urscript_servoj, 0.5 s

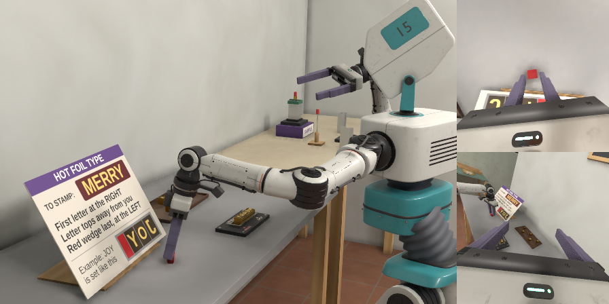R joints 78 18 -30 123 -109 76 11, 396 73 399, 39 90 -22, 91 -33 26, 128. L joints 107 107 -96 82 -101 86 -159, 281 734 32, 16 18 -97, -73 68 0, 39. Torso joints 275. Base. Camera -892 1556 644, 73 -64 -23, -66 -75 1
servoj([1.3532, 0.3078, -0.5169, 2.1462, -1.8989, 1.3321, 0.1875]) # right
rq_move(0) # right
servoj([1.8602, 1.8733, -1.6729, 1.4336, -1.7709, 1.5061, -2.7680]) # left
rq_move(177) # left
set_torso([0.275])
set_base([0.000, 0.000, 0.0000])

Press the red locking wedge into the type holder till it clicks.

servoj([1.8533, 1.8728, -1.6878, 1.4272, -1.7663, 1.4842, -2.7696]) # left
rq_move(225) # left
set_base([0.000, 0.000, 0.0002])
